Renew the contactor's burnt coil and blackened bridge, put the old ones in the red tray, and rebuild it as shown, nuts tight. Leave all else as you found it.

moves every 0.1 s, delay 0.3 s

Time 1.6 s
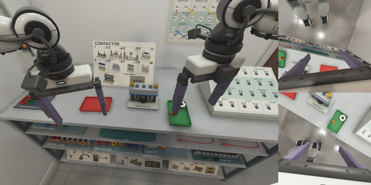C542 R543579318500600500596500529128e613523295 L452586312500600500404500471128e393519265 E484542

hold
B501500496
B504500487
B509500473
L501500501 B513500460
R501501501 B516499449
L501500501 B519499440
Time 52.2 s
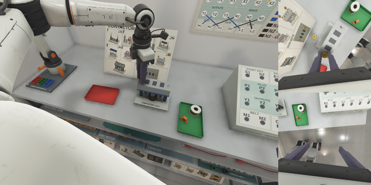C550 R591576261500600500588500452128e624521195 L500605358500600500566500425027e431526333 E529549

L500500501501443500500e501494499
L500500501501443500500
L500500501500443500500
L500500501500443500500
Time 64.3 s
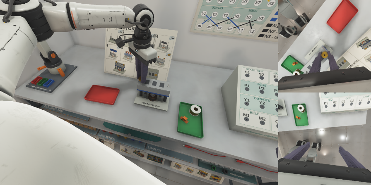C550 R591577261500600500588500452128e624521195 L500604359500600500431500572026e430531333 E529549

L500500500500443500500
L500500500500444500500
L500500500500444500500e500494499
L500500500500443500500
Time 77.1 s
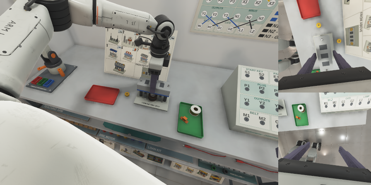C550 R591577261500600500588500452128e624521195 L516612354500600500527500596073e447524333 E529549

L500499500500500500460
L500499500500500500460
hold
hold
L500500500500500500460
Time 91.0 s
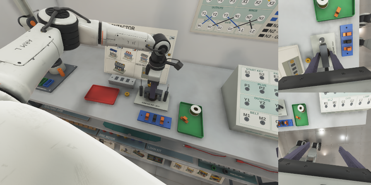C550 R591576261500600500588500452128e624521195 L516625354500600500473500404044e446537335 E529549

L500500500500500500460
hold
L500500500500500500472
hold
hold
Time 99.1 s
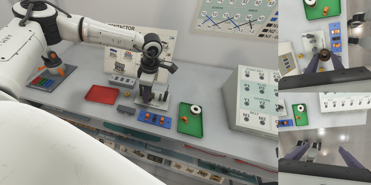C550 R591577261500600500588500452128e624521195 L503620338500600501473501404047e428533333 E529549

L443503509
L446504525
L454504539e467504479
L461505547e482502487
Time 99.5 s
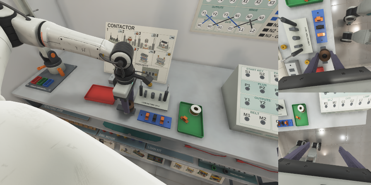C550 R591576261500600500588500452128e624521195 L480621330500600500473500404047e404534324 E529549

L469507548e492501494
L476509544
L485510532
L492511518
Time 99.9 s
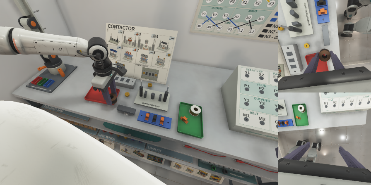C550 R591577261500600500588500452128e624521195 L459624350500600499473499404047e395536317 E529549

L497506508
hold
L501499500
hold
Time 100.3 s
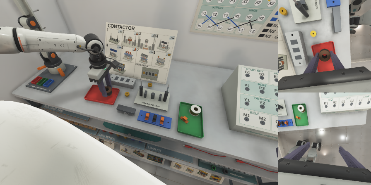C550 R591577261500600500588500452128e624521195 L454628359500600499473499404047e396537318 E529549

L500501500
L499507499
L498512499
L498513499
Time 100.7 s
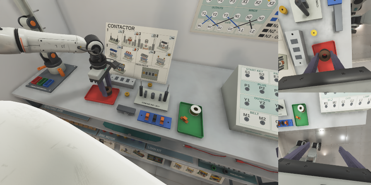C550 R591577261500600500588500452128e624521195 L455628359500600500473500404047e396537319 E529549

L499511499500500500513
L500506500
L500502500
hold
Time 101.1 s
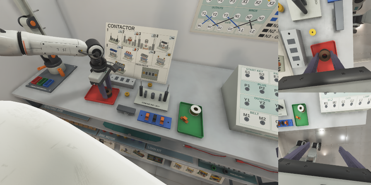C550 R591577261500600500588500452128e624521195 L454633359500600500473500404047e397539319 E529549

hold
hold
hold
hold
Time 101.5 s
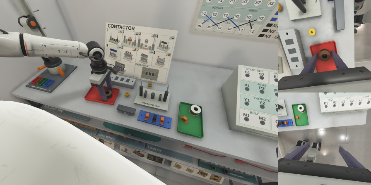C550 R591577261500600500588500452128e624521195 L454634359500600500473500404060e397539319 E529549

hold
L500490500
L500480499
L503478496
L509482492
L521487485
L534492478e515494511
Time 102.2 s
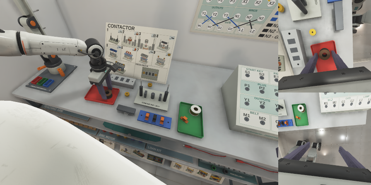C550 R591577261500600500588500452128e624521195 L454628358500600500473500404060e395537318 E529549

L544496474500500500500e526491517
L551499474
L554499476
L555500477
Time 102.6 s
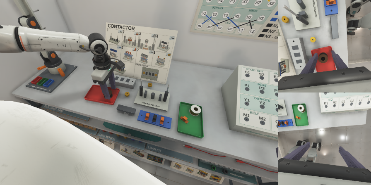C550 R591577261500600500588500452128e624521195 L465624351500600500473500404060e401535322 E529549

L556501480
L557501482
L558500484e555498510
L557500485
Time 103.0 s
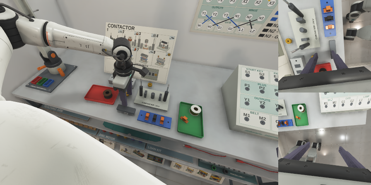C550 R591576261500600500588500452128e624521195 L492624340499600500473500404060e422534332 E529549

L558499487
L558500488
L558501490
L559501492
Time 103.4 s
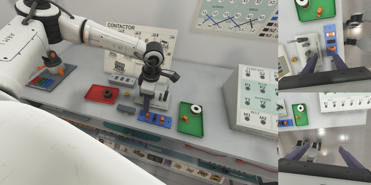C550 R591576261500600500588500452128e624520195 L518623333499600500473500404060e447533335 E529549

L559500496
L558500498
L555500503
L550500507
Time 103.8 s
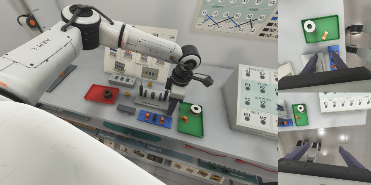C550 R591576261500600500588500452128e624520195 L541623330499600500473499404060e472537330 E529549

L537500510
L523501509
L511500507
hold
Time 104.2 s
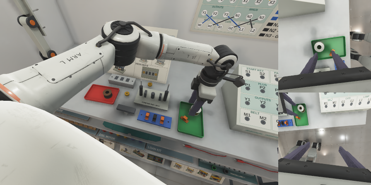C550 R591576261500600500588500452128e624520195 L563623331499600499473499404060e493542317 E529549

hold
hold
hold
hold
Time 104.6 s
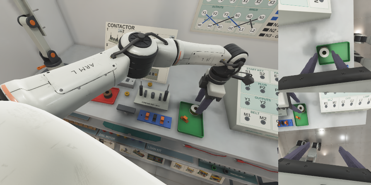C550 R591576261500600500588500452128e624521195 L568623333500600500473500404060e496543314 E529549

L499500502
hold
hold
hold
L500509499
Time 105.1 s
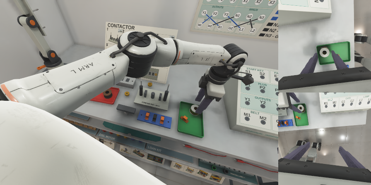C550 R591576261500600500588500452128e624521195 L567623334500600500473500404060e496543315 E529549

L501517499
L501518500
L500514500
L500508500
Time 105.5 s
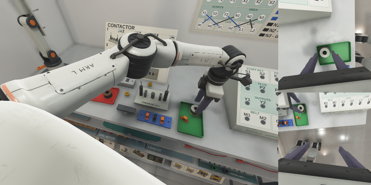C550 R591576261500600500588500452128e624521195 L568627333500600500473500404060e497545314 E529549

hold
hold
L500500500500500500460
L500500500500500500460
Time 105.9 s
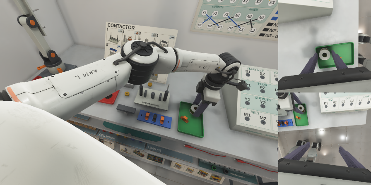C550 R591576261500600500588500452128e624521195 L568631333500600500473500404060e497548313 E529549

L500500500500500500460
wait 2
L500500500500500500460
L500500500500500500490
L500500500500500500490
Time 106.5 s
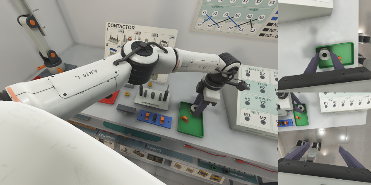C550 R591576261500600500588500452128e624521195 L568631333500600500473500404047e497548313 E529549

L500500500500500500490
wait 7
L500500499
hold
hold
L498490498
L495480495
L485477489
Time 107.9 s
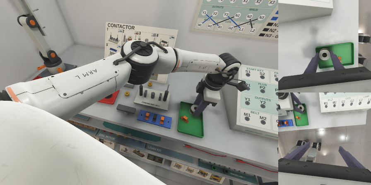C550 R591576261500600500588500452128e624521195 L568631333500600501473500404047e497548313 E529549

L475479481
L465482476e462477526
L456487472e458478524
L448492475e455483522
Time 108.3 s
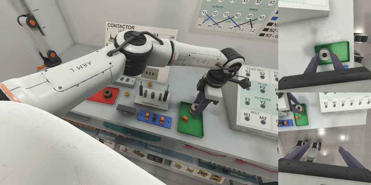C550 R591576261500600500588500452128e624521195 L561622328500600501473501404047e488540321 E529549

L444494481e452488519
L446492497e452488515
L448493516e449492512
L457494534e454495508
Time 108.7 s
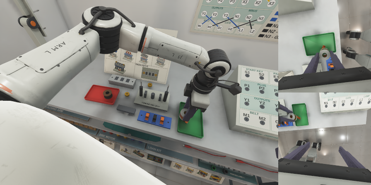C550 R591577261500600500588500452128e624521195 L540619318501600501473501404047e468533331 E529549

L468495547e465497504
L479495554
L485496555
L490500549
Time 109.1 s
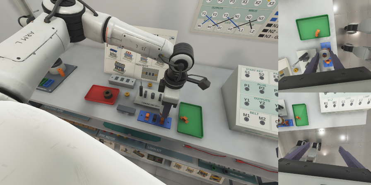C550 R591577261500600500588500452128e625521195 L523617327500600500473500404047e449530334 E529549

L494502538
L497505524
L499509511
L500508503
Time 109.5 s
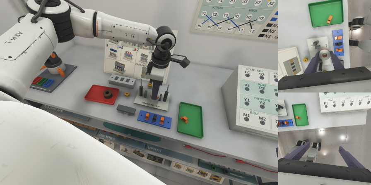C550 R591577261500600500588500452128e624521195 L516616351500600499473499404047e445532335 E529549

hold
L501500500
hold
hold
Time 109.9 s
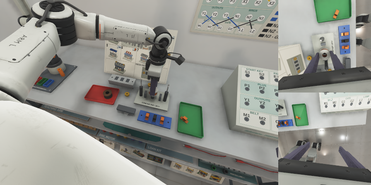C550 R591577261500600500588500452128e624521195 L516619354500600500473500404047e445534335 E529549

L500500500
L500501500
L500503500
L500504500
L500505500
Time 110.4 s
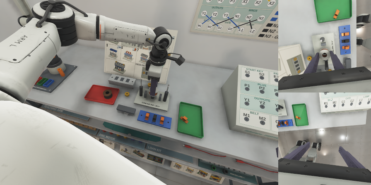C550 R591577261500600500588500452128e624521195 L516619354500600500473500404047e446534335 E529549

L500504500
L500503500
hold
hold
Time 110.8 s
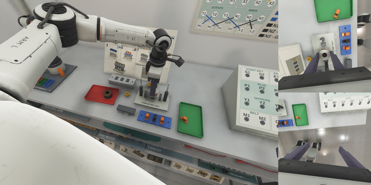C550 R591577261500600500588500452128e624521195 L516622354500600500473500404047e446535335 E529549

L500500499
L500509499
L500517500
L500517500
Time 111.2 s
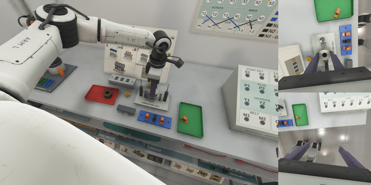C550 R591577261500600500588500452128e624521195 L516623354500600500473500404047e446536335 E529549

L500512500500500500513
L500506500
hold
hold
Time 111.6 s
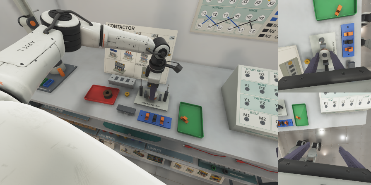C550 R591577261500600500588500452128e624521195 L516629354500600500473500404047e447539335 E529549

hold
hold
L500500500
hold
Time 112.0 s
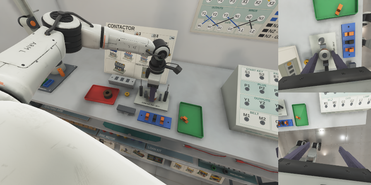C550 R591577261500600500588500452128e624521195 L516630354500600500473500404060e447539335 E529549

hold
L500489499
L499477497500500500495
L497475490
L493481479500500500488
L485491465e479488499
L475500456500501500496e473491498
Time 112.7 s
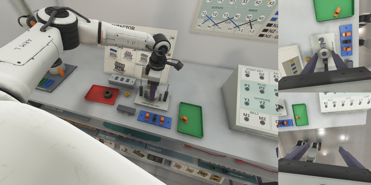C550 R591577261500600500588500452128e624521195 L515621351500600500473500404050e445536335 E529549

L465507460
L458509470
L452509484
L450509496
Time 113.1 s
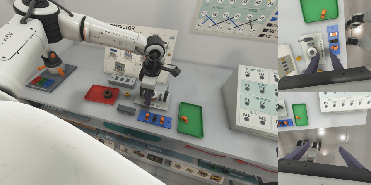C550 R591576261500600500588500452128e624521195 L505621335500600501472501404044e433532334 E529549

L459507502
L472505503
L486503503
hold
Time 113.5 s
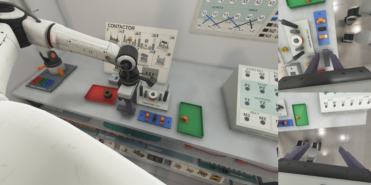C550 R591576261500600500588500452128e625521195 L486624332501600501472501404044e414534329 E529549

hold
hold
L500510500
L500521500e506505503
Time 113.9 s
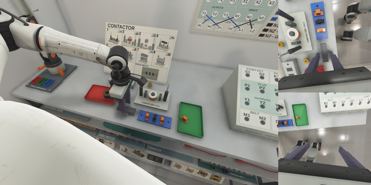C550 R591576261500600500588500452128e624521195 L482625332500600500472500404044e410535327 E529549

L499524500
L500520500
L500512500
hold
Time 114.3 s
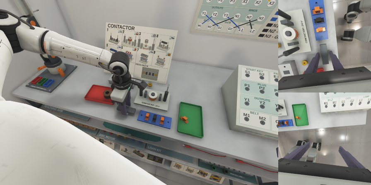C550 R591577261500600500588500452128e624521195 L482632332500600500472500404044e412537328 E529549

L500500500
L500500500500500500460
L500500500500500500460
L500500500500500500460
hold
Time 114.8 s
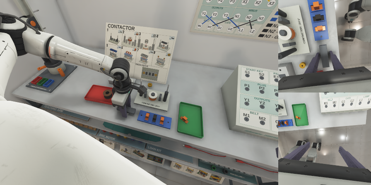C550 R591577261500600500588500452128e624521195 L482635332500600500472500404044e413538329 E529549

hold
L500500500500500500472
hold
hold
L502491499
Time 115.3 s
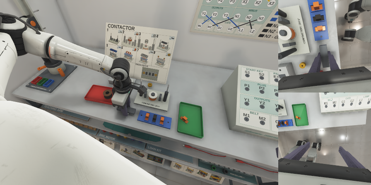C550 R591577261500600500588500452128e624521195 L482635332500600500472500404028e413538329 E529549

L507483499
L519479497
L532480496
L542482499
L548484504e545491510
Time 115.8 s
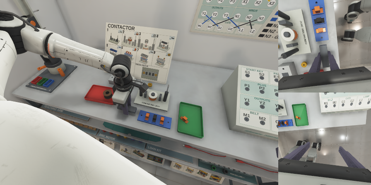C550 R591577261500600500588500452128e625521195 L488629331500600500472500404028e415536330 E529549

L544486513e541492507
L537486523e533496504
L529487534500499499500e526498502
L522489541
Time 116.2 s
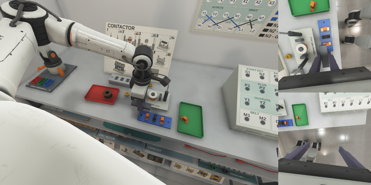C550 R591576261500600500588500452128e624521195 L507622335499600500472500404028e433533334 E529549

L515493537
L509498528
L504505516
L501509506
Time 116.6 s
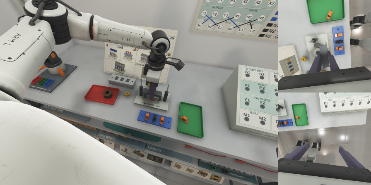C550 R591576261500600500588500452128e624521195 L515619351500600499473499404028e444533335 E529549

L500507501
hold
hold
L500500500
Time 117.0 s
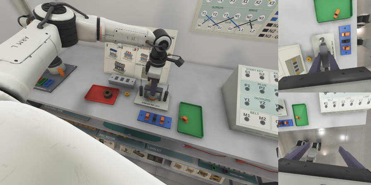C550 R591576261500600500588500452128e624521195 L516622354500600500473500404028e446535335 E529549

L500502500
L500503500
L500504500
L500505500
L500506500500500500512
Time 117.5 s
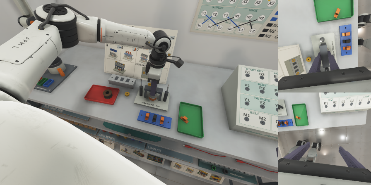C550 R591576261500600500588500452128e624521195 L516623354500600500473500404028e446536335 E529549

L500504500
hold
hold
hold
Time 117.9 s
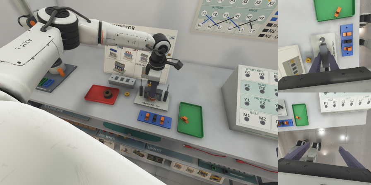C550 R591576261500600500588500452128e624521195 L516625354500600500473500404028e446537335 E529549

hold
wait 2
L500490500
L500479499500500500504
L500478496
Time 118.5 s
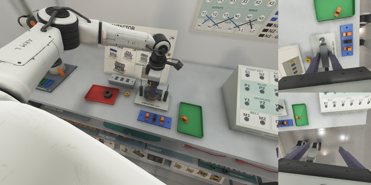C550 R591576261500600500588500452128e624521195 L516625354500600500473500404040e446537335 E529549

L500482491500500500517
L500486478
L500490464500500500534
L500497452e498491499
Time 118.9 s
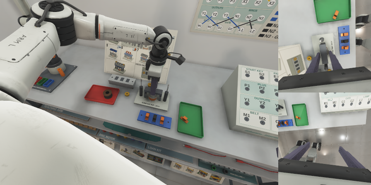C550 R591576261500600500588500452128e624521195 L516617352500600500473500404040e445533335 E529549

L501505446e504493499
L501517453499501500500
L500526466
L500527481
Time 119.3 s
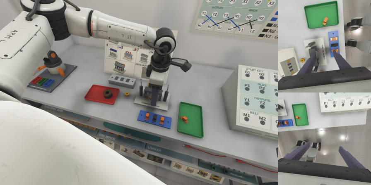C550 R591576261500600500588500452128e624521195 L517616330500600501473501404074e443529334 E529549

L500522492
L500513497
hold
hold
